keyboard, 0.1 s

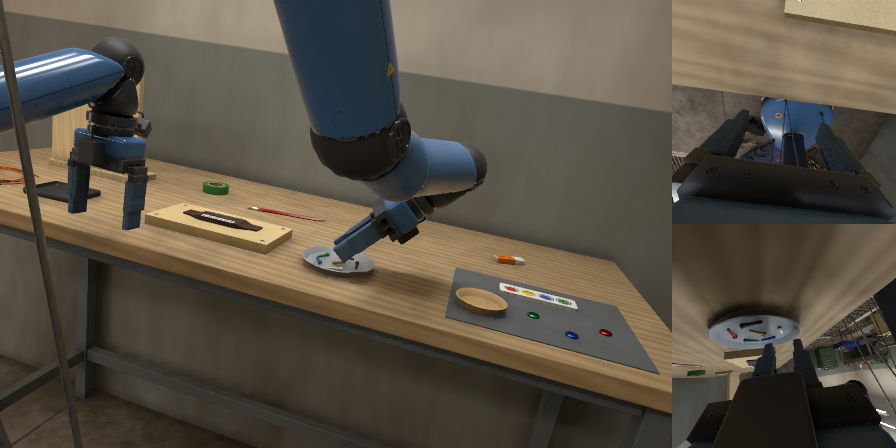R 52 247 768, -71 71 1, -2 -1 -100, 27. L -324 244 751, -3 100 -4, 94 1 -34, 94. Camera 293, 4 26 96, 99 -16 0

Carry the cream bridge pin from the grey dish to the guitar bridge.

R> f1 x17
